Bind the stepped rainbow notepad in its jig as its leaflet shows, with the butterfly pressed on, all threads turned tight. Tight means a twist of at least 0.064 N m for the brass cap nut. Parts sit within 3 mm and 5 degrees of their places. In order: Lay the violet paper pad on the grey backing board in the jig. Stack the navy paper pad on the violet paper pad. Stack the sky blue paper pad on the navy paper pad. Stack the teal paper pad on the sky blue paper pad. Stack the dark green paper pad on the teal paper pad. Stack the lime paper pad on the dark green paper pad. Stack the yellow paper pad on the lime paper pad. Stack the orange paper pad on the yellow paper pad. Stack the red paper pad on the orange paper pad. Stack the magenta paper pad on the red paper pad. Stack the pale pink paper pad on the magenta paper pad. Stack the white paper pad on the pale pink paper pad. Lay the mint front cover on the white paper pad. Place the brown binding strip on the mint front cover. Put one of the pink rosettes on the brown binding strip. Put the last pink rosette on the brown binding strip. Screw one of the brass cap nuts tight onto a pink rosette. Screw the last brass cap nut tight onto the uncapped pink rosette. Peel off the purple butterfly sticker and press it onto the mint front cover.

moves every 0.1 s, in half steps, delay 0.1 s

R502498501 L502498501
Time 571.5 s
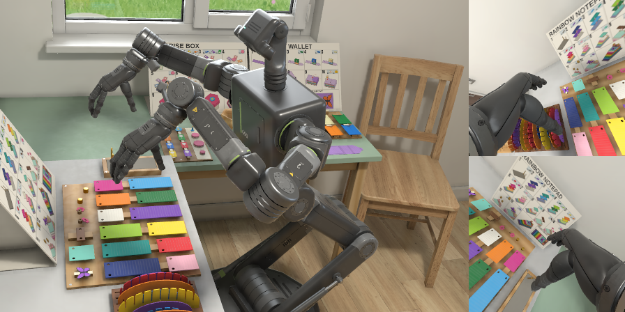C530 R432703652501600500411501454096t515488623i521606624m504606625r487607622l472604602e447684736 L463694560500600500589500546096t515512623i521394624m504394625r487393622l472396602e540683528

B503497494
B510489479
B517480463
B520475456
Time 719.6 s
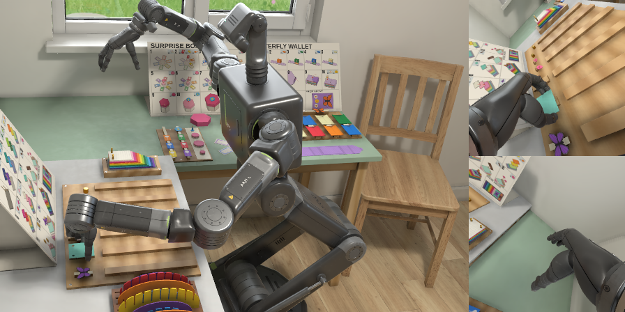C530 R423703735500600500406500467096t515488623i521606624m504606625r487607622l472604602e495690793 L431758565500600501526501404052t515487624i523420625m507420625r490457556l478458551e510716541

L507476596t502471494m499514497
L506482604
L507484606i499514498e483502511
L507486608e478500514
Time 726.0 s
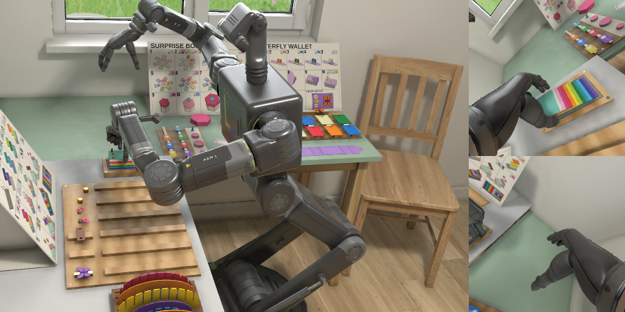C530 R423703736500600500406500467096t515488623i521606624m504606625r487607622l472604602e495690793 L436750677499600501526501403067t515494625i524412626m506412626r490460565l479461559e477718585

L495464441t501492500i500504500m500505499r499500500l500500499
L489476409t500499500i500502500m500502500r500500501l501500500
L487490392t500493500i500504500m500504500r500499500
L485502387t500503500i500499500m500499501r500500501l500500501
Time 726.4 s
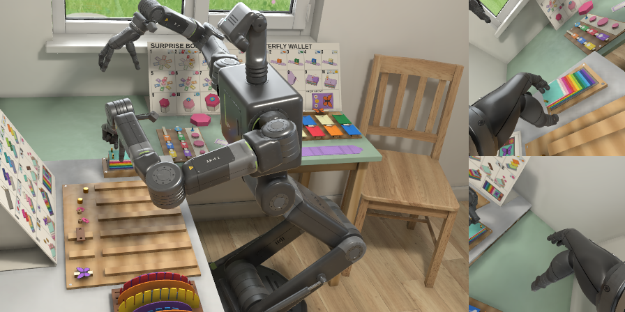C530 R423703735500600500406500467096t515488623i521606624m504606625r487607622l472604602e495690793 L433746657498600501526502404059t515489625i524416626m506416625r490460566l479461559e481716574

L486508389m500499500e536500434
L485512391
L485512387
L486512387
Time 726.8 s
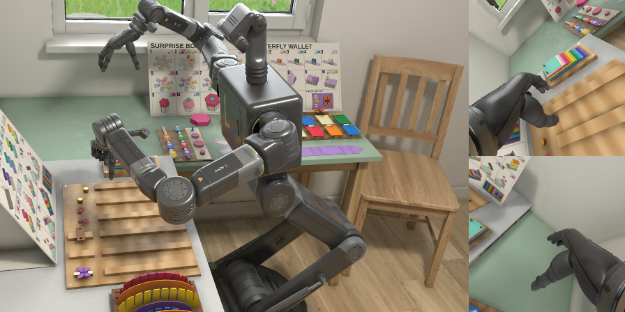C530 R423703736500600500406500467096t515488623i521606624m504606625r487607622l472604602e495690793 L430748637498600501526502403063t515492625i524414626m506414625r490460566l478461560e489717560

L486512387
L486510389
L486512389
L486512389501498498500
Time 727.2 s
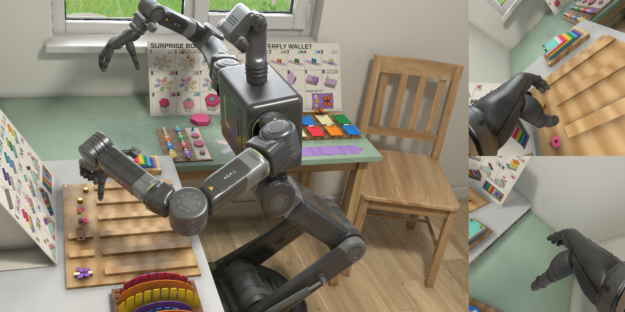C530 R423703736500600500406500467096t515488623i521606624m504606625r487607622l472604602e495690793 L427751613499600501526502403064t515493625i524414626m506414625r490460566l478461560e497718552

L486512389e521488476
L485510391
L486510394
L491510410
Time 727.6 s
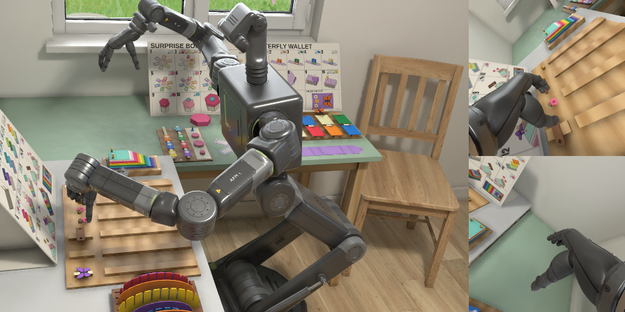C530 R423703736500600500406500467096t515488623i521606624m504606625r487607622l472604602e495690793 L423753590499600502527502404064t515493625i524414626m506414625r490460566l478461560e501716548

L493506434
L496502463
L499500485
hold
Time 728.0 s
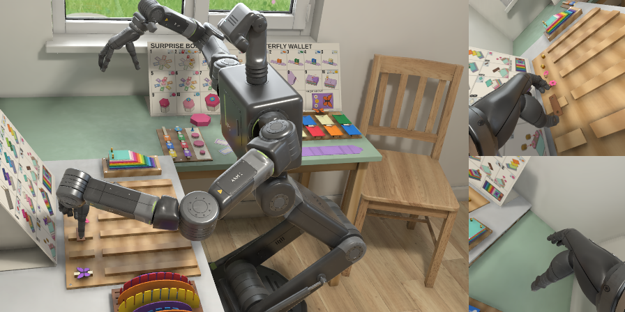C530 R423703736500600500406500467096t515488623i521606624m504606625r487607622l472604602e495690793 L422755581499600502527502404064t515493625i524414626m506414625r490460566l478461560e501715547

hold
L503512499498500499500
L501526498498498499500
L501530498
L503522499
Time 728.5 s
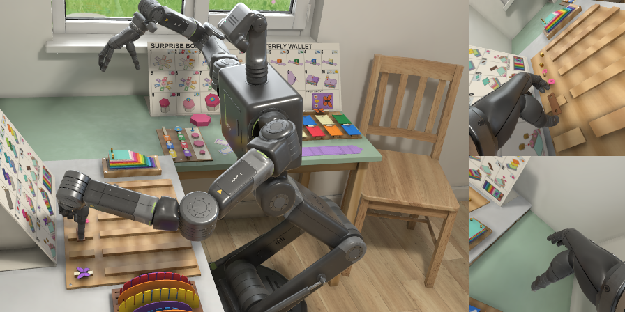C530 R423703736500600500406500467096t515488623i521606624m504606625r487607622l472604602e495690793 L422758581500600501528501404064t515493625i524414626m506414625r490460566l478461560e501717548

L503514499
L503512499
hold
hold
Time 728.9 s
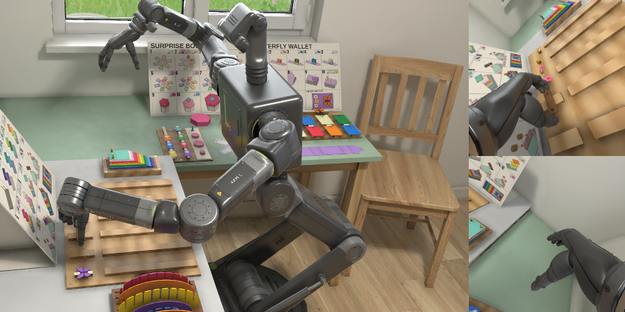C530 R423703736500600500406500467096t515488623i521606624m504606625r487607622l472604602e495690793 L422762581500600501528501404064t515493625i524414626m506414625r490460566l478461560e501719549

hold
Lt500496500i500504500m500505500
L503498499
Li500505500m500505500
Lt500497500i500505500m500504500
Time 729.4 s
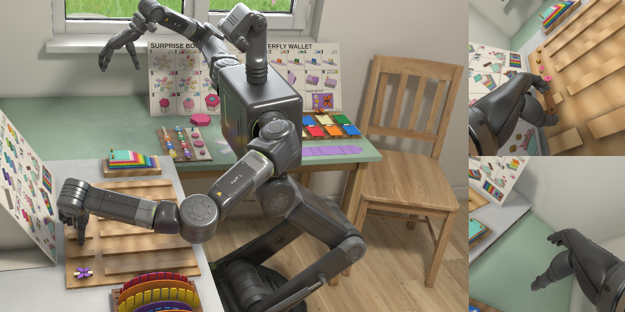C530 R423703736500600500406500467096t515488623i521606624m504606625r487607622l472604602e495690793 L422762581500600501528501404057t515490625i524418626m506419625r490460566l478461560e501719548

Lt500499500i500501500m500501500
Lt500493499i500502499m500503499r500499498l501500498
Lt500488499i500504500m500504499r500500497
Lt500487499i499505500m500505499l501500497
Lt500486499i499508500m500508499r500500497
